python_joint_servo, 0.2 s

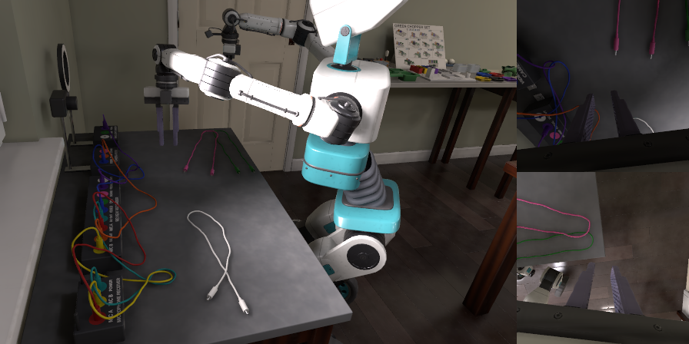R joints 117 43 -109 73 -72 97 9, 539 -317 921, 0 -1 -100, 32 -95 1, 30. L joints 107 19 -108 63 -74 98 -26, 549 186 858, -11 17 -98, -92 -39 3, 30. Torso joints 213. Base. Camera 22 1183 1370, 20 -86 -47, -96 -27 9
right.servo_j([2.045, 0.744, -1.896, 1.271, -1.254, 1.684, 0.162])
right.gripper.move(0.030)
left.servo_j([1.873, 0.332, -1.883, 1.104, -1.285, 1.713, -0.456])
left.gripper.move(0.030)
torso.move(0.213)
base.move(0.000, 0.000, 0.000)

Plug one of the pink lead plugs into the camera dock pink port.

right.servo_j([2.045, 0.744, -1.896, 1.270, -1.254, 1.685, 0.161])
left.servo_j([1.869, 0.216, -1.912, 1.080, -1.280, 1.717, -0.442])
